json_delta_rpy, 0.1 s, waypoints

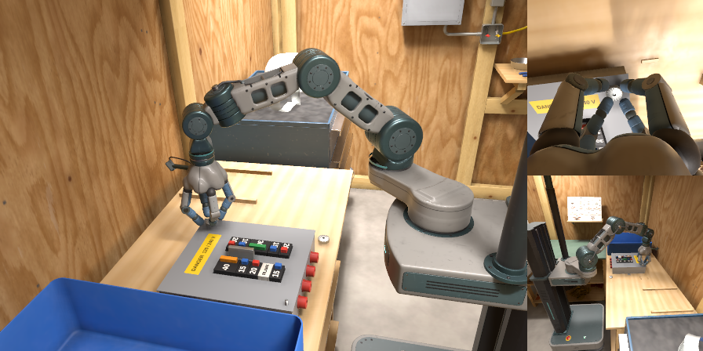R 611 82 98, 0 0 -100, -79 -61 0, 32, tips 0 -27 157, 25 0 157, 0 24 157, -18 0 154. Base. Camera 202 931 704, 26 -84 -47, -96 -26 -6

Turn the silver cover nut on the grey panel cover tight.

{"arm": {"position": {"x": -1.2, "y": 1.6, "z": -2.6}, "rotation": {"roll": -0.2, "pitch": 0.1, "yaw": 0.5}, "grip": 0.24, "thumb": {"thumb_x": 0.0, "thumb_y": -1.4, "thumb_z": 0.5}, "index": {"index_x": 3.8, "index_y": 0.0, "index_z": 0.2}, "middle": {"middle_x": 0.0, "middle_y": 4.8, "middle_z": 0.8}, "ring": {"ring_x": -17.5, "ring_y": 0.0, "ring_z": 5.0}}}
